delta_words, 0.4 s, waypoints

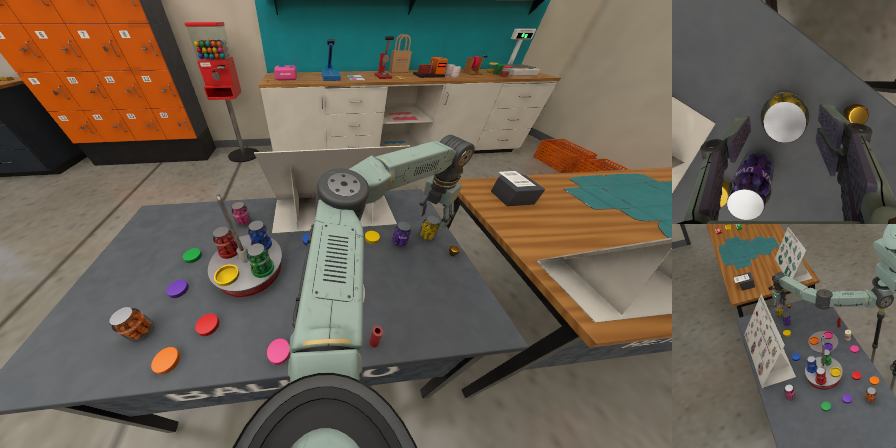R 329 497 575, 10 99 9, 66 0 -76, 69. Base. Camera 1354, 0 68 74, 100 0 0

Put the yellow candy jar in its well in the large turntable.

R right 4 down 30 away 2 tipaway 0 close 40 B500500500
